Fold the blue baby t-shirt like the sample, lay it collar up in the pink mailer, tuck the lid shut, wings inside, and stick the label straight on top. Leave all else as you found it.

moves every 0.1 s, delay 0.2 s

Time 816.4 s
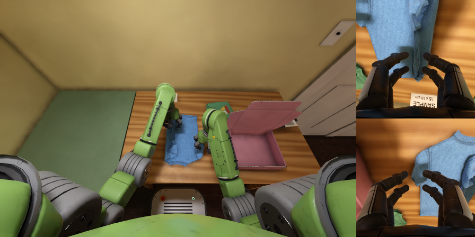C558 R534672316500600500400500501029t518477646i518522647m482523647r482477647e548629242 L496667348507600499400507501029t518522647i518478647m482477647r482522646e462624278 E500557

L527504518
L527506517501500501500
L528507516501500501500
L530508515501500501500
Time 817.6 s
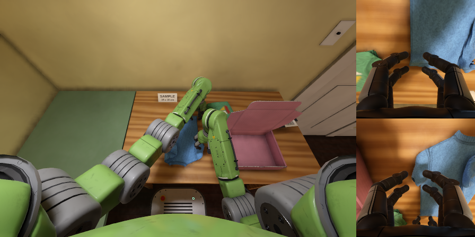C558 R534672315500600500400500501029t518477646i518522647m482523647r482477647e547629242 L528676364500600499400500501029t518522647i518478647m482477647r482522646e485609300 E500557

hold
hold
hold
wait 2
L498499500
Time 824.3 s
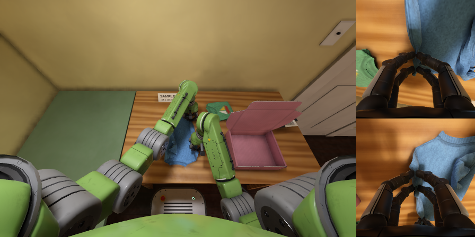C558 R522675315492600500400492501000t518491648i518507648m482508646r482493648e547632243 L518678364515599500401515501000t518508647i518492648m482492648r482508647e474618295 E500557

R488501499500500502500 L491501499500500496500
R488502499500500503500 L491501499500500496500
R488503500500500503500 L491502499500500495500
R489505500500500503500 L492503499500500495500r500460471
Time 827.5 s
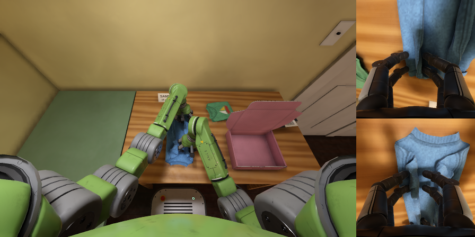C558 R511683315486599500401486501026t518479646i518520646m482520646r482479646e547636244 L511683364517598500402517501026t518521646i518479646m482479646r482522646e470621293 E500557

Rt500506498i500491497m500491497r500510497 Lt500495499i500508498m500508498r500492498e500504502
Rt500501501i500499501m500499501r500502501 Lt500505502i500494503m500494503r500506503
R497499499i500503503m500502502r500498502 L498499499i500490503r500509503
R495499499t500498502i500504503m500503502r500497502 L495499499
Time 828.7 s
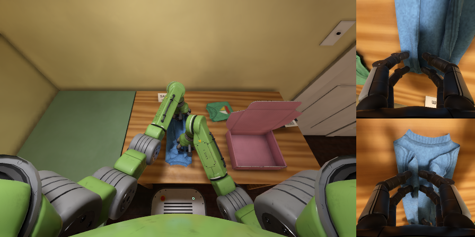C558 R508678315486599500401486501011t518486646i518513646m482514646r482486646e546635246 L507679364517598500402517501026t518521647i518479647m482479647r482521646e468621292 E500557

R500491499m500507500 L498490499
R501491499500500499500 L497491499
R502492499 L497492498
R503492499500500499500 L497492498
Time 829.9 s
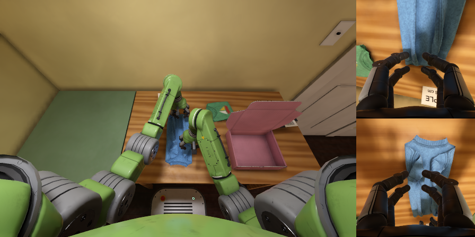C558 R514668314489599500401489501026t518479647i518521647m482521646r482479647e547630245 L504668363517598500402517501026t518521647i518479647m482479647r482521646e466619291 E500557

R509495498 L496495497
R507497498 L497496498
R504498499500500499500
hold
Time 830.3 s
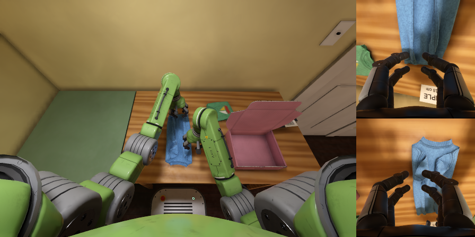C558 R519666314491600500400491501026t518479647i518521647m482521646r482479647e547628244 L502666363517598500402517501026t518521647i518479647m482479647r482521646e466619291 E500557

hold
R502499502500497500500m500501500r500499499 L496499500500504500500t500502500i500499500m500498500r500502500
R504498506501494500500t500497499i500503499m500503500r500497499 L493499500501508501500t500503500i500497500m500497500r500503500
R505498510501490499500r500497500 L490499501502511501500m500497500r500503500
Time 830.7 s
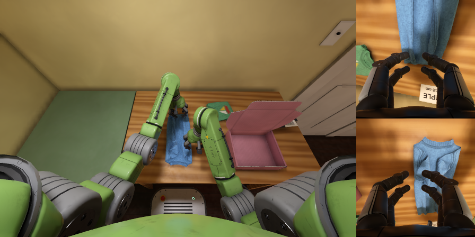C558 R520666315491600500400491498026t518479647i518521647m482521646r482479647e547628245 L501666363517599500402517505027t518522647i518478647m482479647r482521646e465618291 E500557

R506498513501487499500t500498500 L488499502502514501500
R507498514501486499500i500501500 L487498502502515501500
R507498514502486499500 L487498502502516502500
R505498514502486499500 L488499501502516502500
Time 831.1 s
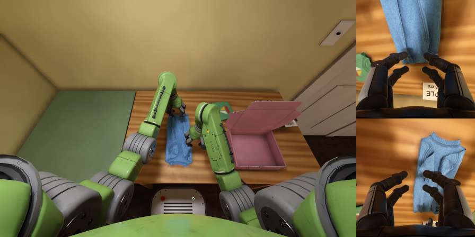C558 R522665320492600499402492482031t518476647i518524646m482524646r482476647e546626249 L496666364516599499404515523032t518523647i518476647m482476647r482524646e464619292 E500557

R504498515501486499500 L489499501502516501500
R504499515501486499500 L490499501502516501500
R503499515502486499500 L490499502503516502500
R502499515502486500500 L491499502503515502500
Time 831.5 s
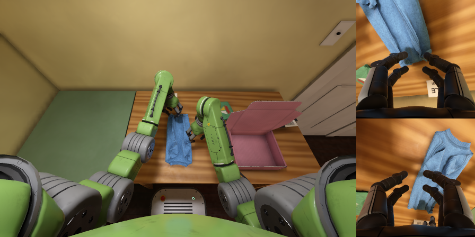C558 R525665327494600499409494459031t518476647i518524646m482524646r482476647e545624255 L491666365513599499414512549032t518524647i518476647m482476647r482524646e463619293 E500557

R502498516501486500500 L493499502502515501500
R501499516501486499500 L495499502502516501500
R500499516502486499500 L496499501502516502500
R499499516502485500500 L497500501502515502500
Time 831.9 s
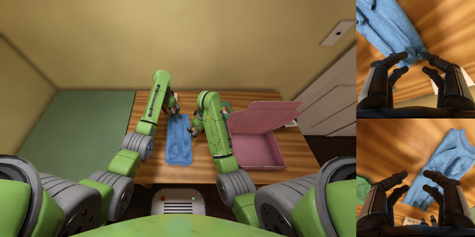C558 R525665334494600499419495442031t518476647i518524646m482524646r482476647e544622261 L488666366512599499426509566032t518524647i518476647m482476647r482524646e462620294 E500557

R499499516502484500500 L498500501502514501500
R498500517502484500500 L499499501502514500500
R497500518501484500500 L498500501501514500500
R496500518501484500500 L498500501501514501500
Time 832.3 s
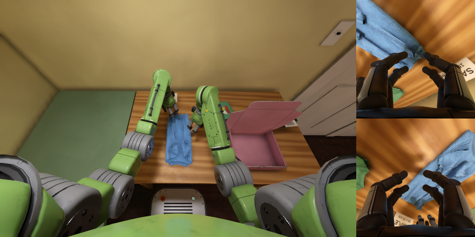C558 R525665343494600500437496422031t518476647i518524646m482524646r482476647e543620268 L487666367510600500444506583032t518524647i518476647m482476647r482524646e462620294 E500557

R495500518502485501500 L498500501502514501500
R493500518502485501500 L499500501502514501500
R493500518502484500500 L499501501501514501500
R492500519502484500500 L499501501501515500500
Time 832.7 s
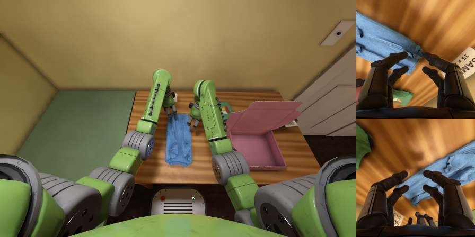C558 R523666350494600500454497411031t518476647i518524646m482524646r482476647e541618275 L487666368509600500461504592032t518524647i518476647m482476647r482524646e462620295 E500557

R492501519502484500500 L499502501501515500500
R491501518502484501500 L500502501502514501500
R491501518502484501500 L500502501502514501500
R491502518502484501500e495489518 L499502501501514501500
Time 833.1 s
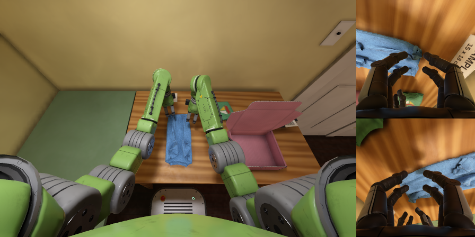C558 R519666359494600500478498403031t518476647i518524646m482524646r482476647e539615284 L486667369508600500482502598032t518524647i518476647m482476647r482524646e463621296 E500557

R490503517502486500500 L500503502501513500500
R489508517501491500500 L504508503501509500500
R488514516501496500500 L507512504
R489515513 L509512503
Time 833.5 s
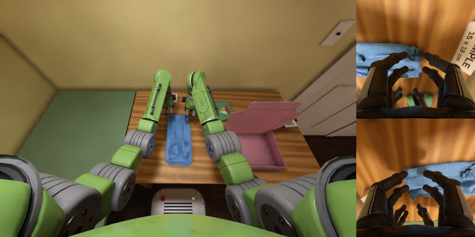C558 R514670368493600499498499400031t518476647i518524646m482524646r482476647e536611292 L487671370507600499501501600032t518524647i518476647m482476647r482524646e463621297 E500557

R491513509 L508509502501500500500
R495507504 L505505500
L502501499
hold
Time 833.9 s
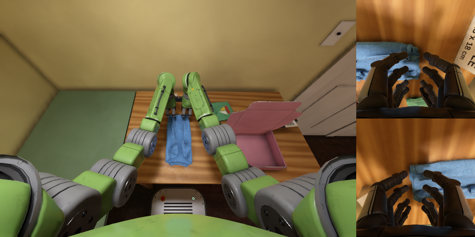C558 R511675371493600499499499400031t518476647i518524646m482524646r482476647e534611296 L490675371507600500501500600032t518524647i518476647m482476647r482524646e465621297 E500557

hold
R500499499
hold
R500501499 L499501499
R499503498 L499503498
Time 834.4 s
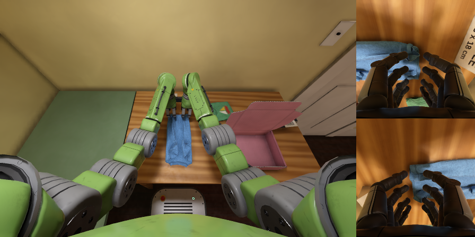C558 R511675371493600500498500400031t518476647i518524646m482524646r482476647e534612296 L490675372507600500501500600032t518524647i518476647m482476647r482524646e465621298 E500557

R499506498 L499506497
R499509497 L499509497
R500510497 L499511498
R500511498 L499511498
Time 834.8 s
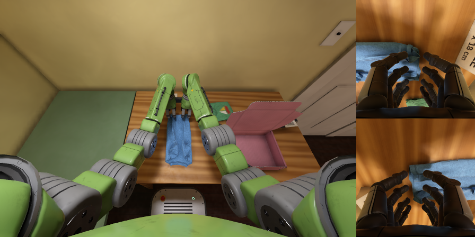C558 R511677371493600500498500400031t518476647i518524646m482524646r482476647e534613296 L490677371507600500501500600032t518524647i518476647m482476647r482524646e464622297 E500557

R499511499 L500511498
R499511499 L500511498
R500510498 L500510499
R501508498 L500507499
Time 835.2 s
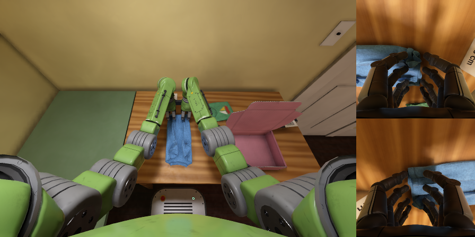C558 R511682371493600500498500400031t518476647i518524646m482524646r482476647e534614296 L490682371507600500501500600032t518524647i518476647m482476647r482524646e464624296 E500557

R500504499 L500504499
R500501499
hold
Ri500501501
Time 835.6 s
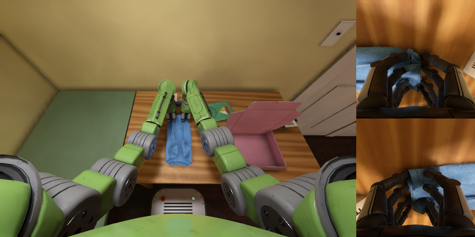C558 R511685371493600500498500400031t518476647i518523646m482524646r482476647e534615296 L490685371507600500501500600032t518524647i518476646m482476647r482524646e464624297 E500557

Li500500501
Rt500502500i500500501m500499500r500502500 Lt500498500i500501501m500502500r500499500
R500501498t500506500i500496501m500495500r500505500 L500501497t500495500i500504501m500505500r500495500
R500501497 L500502496t500495500
R500501496t500506500i500495500r500505500 L500502496t500495500i500505500m500505500r500495500
R500502496t500506500i500495500m500495500r500505500 L500502496t500495500i500505500m500506500r500495500
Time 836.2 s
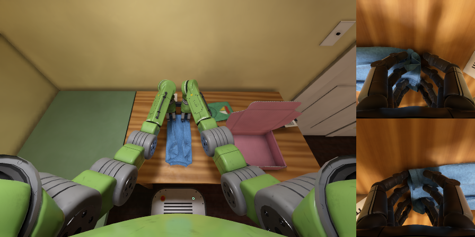C558 R511685371493600500498500400024t518481647i518521647m482521646r482480647e534615296 L490685371507600500501500600025t518520647i518478646m482480647r482521646e464624297 E500557

R500502496t500506500i500495500m500495500r500505500 L500502496t500495500i500505500r500495500
R500501496t500506500i500496500r500506500 L500501496t500495500m500506500r500495500
R500501496t500506500i500496500m500495500r500506500e500500499 L500501496t500495500i500504501m500506500r500495500e499506498
R500501496t500506500i500496500m500495500r500506500e500498500 L500501496t500495500i500504501m500506500r500495500e500506499
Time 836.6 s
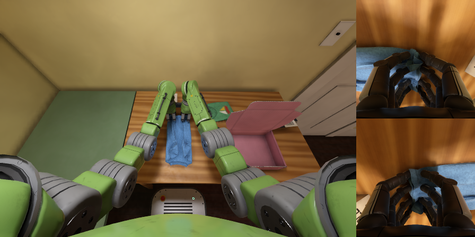C558 R511685369493600500498500400012t518488647i518516646m482516646r482485647e534616295 L490685370507600500501500600015t518514647i518483646m482485647r482515647e464625295 E500557

R500501496t500506500i500496501m500495500r500506500e501502499 L500501496t500495500m500506500r500495500e500502499
R500501496t500506500i500497501m500495500r500506500 L500502496t500495500i500504500m500506500r500495500
R500501496t500506499i500496500m500495500r500506499 L500502496t500494500i500505500m500506500r500495500
R500502496t500506499i500495500m500495500r500507499 L500502495t500494499i500505500m500507499r500495500
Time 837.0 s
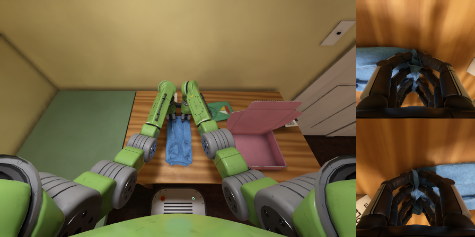C558 R511684368493600500498500400003t518494648i518512647m482511647r482491647e534616293 L490684369507600500501500600006t518509647i518487646m482491647r482510647e464626294 E500557

R500502496t500503499i500495500m500494500r500507499 Lt500493499i500505500m500508499r500494499
Ri500499500m500493499r500507499 Lt500498499i500505500r500492499
Rm500492498r500505498 Lt500494497i500505498m500508496r500492497
Rt500507497i500494498m500491496r500509496 Lt500482491i500522489m500525486r500475487
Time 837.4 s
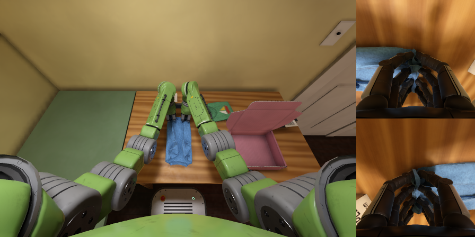C558 R511684368493600501498501400002t518494648i518511647m482509649r482492649e534616293 L490684368507600500501499600002t518507648i518489647m482493649r482510649e464626294 E500557

Rt500518491i500478490m500476487r500525487 Lt500472484i500534479m500538474r500462475
Rt500527483i500465478m500463475r500538474 Lt500468479i500540472m500543466r500457468
Rt500531479i500459472m500458468r500543467 Li500540473m500543467
Rm500458469
Ri500460473 Lr500458469
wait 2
R500496498 L499497497
R500491497501500500500 L499491496501500500500
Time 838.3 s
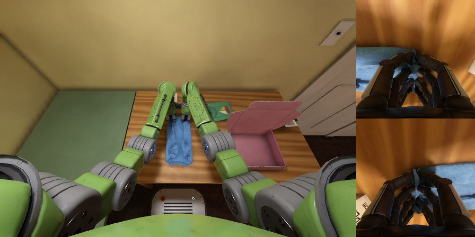C558 R511684367493600501498500400000t518495648i518510646m482508648r482493648e534616292 L490684368507600500501500600000t518506647i518490646m482494648r482509648e464626293 E500557

R500484495502500500500 L500485495502500500500
R500479493503500500500 L501480493502500500500
R500479491503500500500 L501478492503500500500
R501480490502500500500 L500479491503500500500
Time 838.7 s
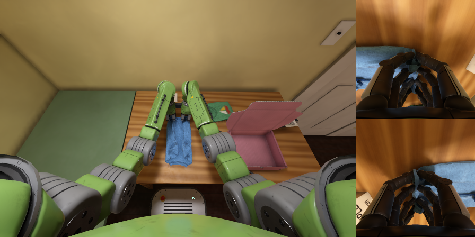C558 R511679366493600503498502400000t518495648i518510646m482508648r482493648e535616288 L490680366507600502501498600000t518506647i518490646m482494648r482509648e463627290 E500557

R500481488502499500500 L499482488502500500500m500542468
R500483486502499500500 L500483486502500500500
R500485484502500500500 L500484484502500500500
R500485483502500500500 L500485483502500500500t500469480
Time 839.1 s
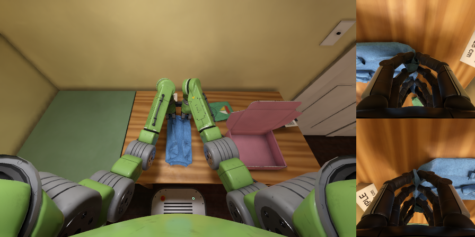C558 R511670361493599507499507400000t518495648i518510646m482508648r482493648e536617282 L490670361507599507501493600000t518506647i518490646m482494648r482508647e463628286 E500557

R500486482502500500500 L500487481502500501500
R500488480502500499500 L500488480502500501500
R500490479502500499500 L500490480502500500500r500459470
R500491479502500500500 L500491479
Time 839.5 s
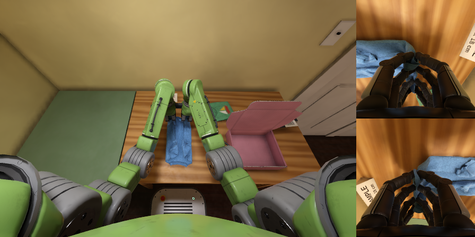C558 R511664354493599511499511401000t518495648i518510646m482508648r482493648e538618274 L490664354507599511501489599000t518506647i518490646m482494647r482508647e462630279 E500557

R500492479 L500493478501500500500r500459471
R500494479501500500500 L500494478502500500500
R500495478502500500500 L500495478502501500500
R500495477502500500500 L501495478502501500500
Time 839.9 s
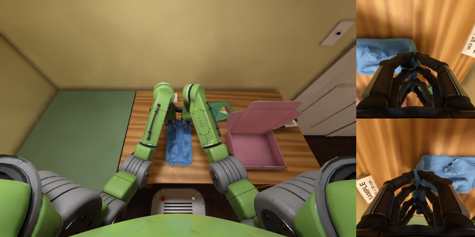C558 R511661345493599514499514401000t518495648i518510646m482508648r482493648e540619266 L490661345507599515500485599000t518505647i518490647m482494648r482508647e460631271 E500557

R501497477502500500500 L500497477
R500498478502500500500 L500498478501500500500
R500500478 L500499478502500500500
R500502478502500500500 L501501477502500500500
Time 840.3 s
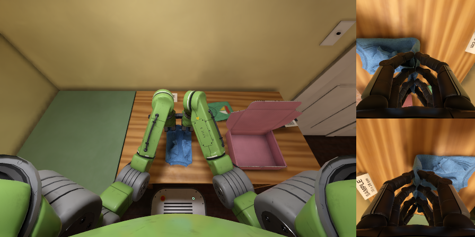C558 R511659337493598518499518402000t518495648i518510646m482508648r482493648e542621256 L490659337507598517501483599000t518505647i518489647m482494648r482507647e457633262 E500557

R500503477 L500502478502500500500
R500503477502500499500 L500503478502500500500
R500504478502500499500 L500505478502500500500
R500505478502500500500 L501506478502500500500r500461472
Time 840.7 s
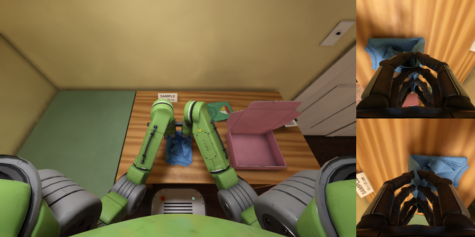C558 R511660327493598521498521402000t518495648i518510646m482508648r482493648e546623247 L490660328507598521501479598000t518505647i518489647m482493648r482506646e454635253 E500557

R500507478502500500500 L500509478502500500500
R500509479502500500500 L500510478502500500500i500541472
R500510480502500500500 L500510479502500500500m500544467
R500511481502500500500 L500511481502500500500
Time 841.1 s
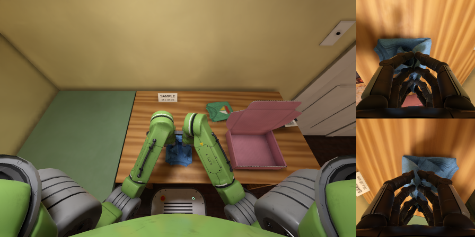C558 R510663318494597524499524403000t518495648i518510646m482508648r482493648e551625238 L490663319507597524501476597000t518505647i518489647m482493648r482505646e449638244 E500557

R500513482503500500500 L500513482502500500500
R500515482503500500500 L500515483503500500500
R501517485503500500500 L500517485503500500500r500463473
R501518488503499500500 L500518488503500500500m500545466
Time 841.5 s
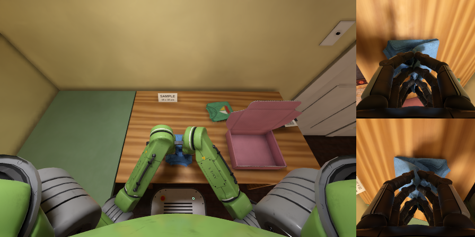C558 R510669310494596529498529404000t518495648i518510646m482508648r482493648e557627230 L490669310507596528501472596000t518505647i518489647m482492649r482504645e443639236 E500557

R500519490503499500500 L500519490503500500500
R500519492503500501500 L500519492503501500500
R500517495 L500517495
R500512497501500500500 L500513497502500500500
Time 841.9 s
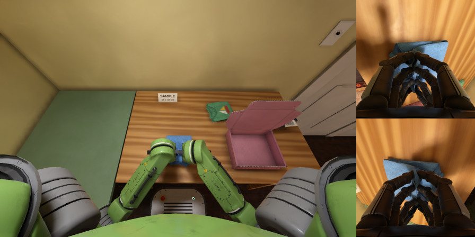C558 R510676306494594532499532405000t518495648i518510646m482508648r482493648e562628225 L490676306507594532501468595000t518505647i518489647m482491649r482504645e437640230 E500557

R500506498501500500500 L500507499
R500502499 L500502499m500546465r500464474
hold
hold
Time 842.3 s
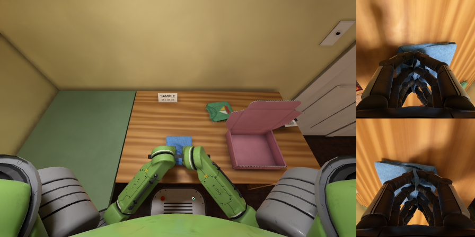C558 R511681305493594534499534406000t518495648i518510646m482508648r482493648e563629224 L490680305507594534501466594000t518505647i518489647m482491650r482504645e435640229 E500557

hold
hold
R500500501
hold
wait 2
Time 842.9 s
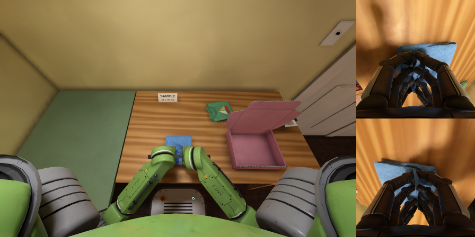C558 R511681305493594534499534406000t518495648i518510646m482508648r482493648e563629224 L490680305507594534501466594000t518504647i518489647m482491650r482504645e435640229 E500557

hold
hold
hold
hold
L500500500
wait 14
R500501500498500500500r500542468 L500500500497500500500
R500501501495500500500t500523484i500468480m500466477r500535476 L500500500495500500500t500478486i500534479m500537474r500471481
R500500501494500500500t500505494i500488493m500488491r500512491e491504507 L500500501494500500500t500497495i500514492m500514489r500493494
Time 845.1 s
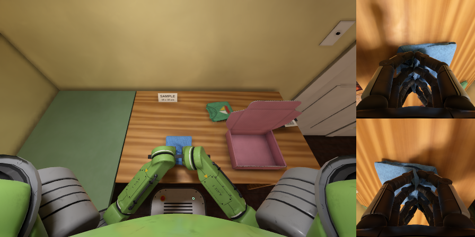C557 R511681305493594532499532405000t518495648i518510646m482508648r482493648e563629225 L490681305507595531501468595000t518504647i518489647m482492649r482504645e435640229 E500557

R500500500494500500500t500487499i500507500m500508498r500491498 L500500501494500500500t500513500i500495499m500492497r500513501
R500501500494500500500t501485500i500512501m500513500r500486499 L500501501494500500500t500517500i500490499m500488497r500518502
R500501500494500499500t501484500i500515502m500515501r500484500 L500500500495500500500t500517501i500486500m500486498r500520503
R500500500494500499500t500492500i500509501m500510501r500489501 L500500500495500500500t500508500i500491501m500490500r500512502
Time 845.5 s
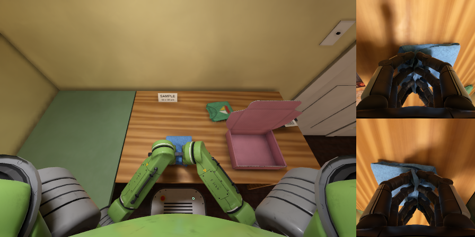C558 R511681305493597524499524403012t518486646i518513645m482513645r482488645e559630227 L490681305507597524501476597011t518514646i518487646m482487646r482511645e439640232 E500557

R500500501495500500500t500498500i500503500m500503500r500496500 L500500500495500500500t500501501i500497501m500497501r500504501
Ri500499500m500498500r500501500 L500500500496500500500t500499500r500499500
R500500499499500500500t500504499i500492498m500492498r500507498 L500500500t500495498i500508497m500508498r500491497
Rt500509497i500486496m500486496r500513496 Lt500489496i500516495m500516495r500483495
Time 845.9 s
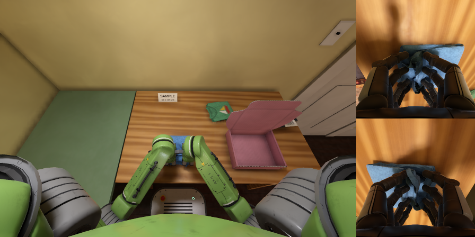C558 R511681305493598518499518402028t519478646i518522646m482522646r482478646e556630230 L490681305507598517501482598028t518522647i518478647m482478647r482522647e442640234 E500557

Rt500510497i500485495m500485495r500515495 Lt500491497i500513496m500513496r500487496
Rt500506499i500492498m500492498r500508498 Lt500496500i500506499m500505499r500494499
Rt500501501i500499501m500499501r500501501 Li500500501m500499501r500500501
Ri500503502m500501501r500499502 Li500497502m500497502r500502502
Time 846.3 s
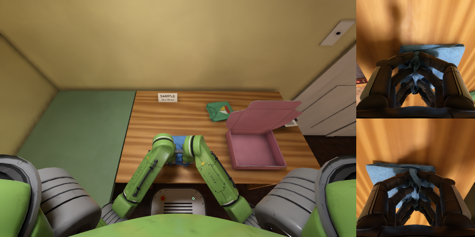C558 R511681305493598518499518402005t519487644i518508642m482509643r482490643e556630230 L490681305507598517501483599005t518513644i518491643m482491643r482509643e442640234 E500557

R500500498t500498501i500504502m500502501r500498502 L500499498t500501501i500496502m500497502r500503502
R500499495t500499501i500503502m500502502r500498502 L500499494t500501501m500497502
R500498491t500499501i500503502m500503502r500498501 L500499491t500501501r500502501
R500497488t500499501r500498501 L500497489t500501501i500498501m500498501r500502501
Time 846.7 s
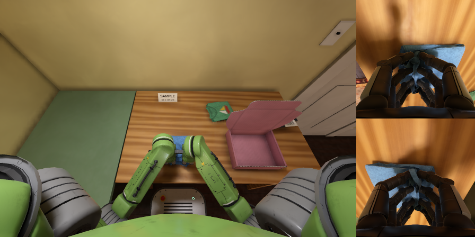C558 R511681303493598518499518402010t519486645i518512645m482512645r482488645e557630229 L490681303507598517501483598011t518514645i518487645m482487646r482512645e441640233 E500557

R500494489e506500495 L500494488
R500489491e503502498 L500489491
R499485495e501503501 L500486495
R500485498 L500484498
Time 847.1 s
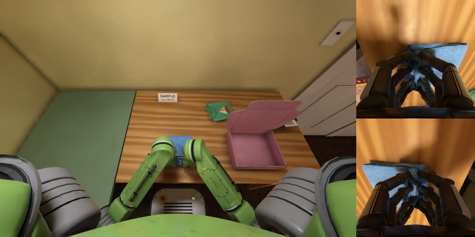C558 R511678300493598518499518402012t519485646i518513646m482513646r482487646e559630227 L490678300507598517501483598013t518515646i518486646m482486646r482513646e439639232 E500557

R502486501499500500500t500499501i500503501m500504501r500497501 L498486500t500504501i500494501m500495501r500506501
R504486503498500500500t500494501i500508501m500508501r500492501 L495487504499500500500t500506501i500493501m500493501r500508501
R507487506 L493487506t500505500m500494500
R509488508t500496500m500505500r500495500 L492487508499500500500
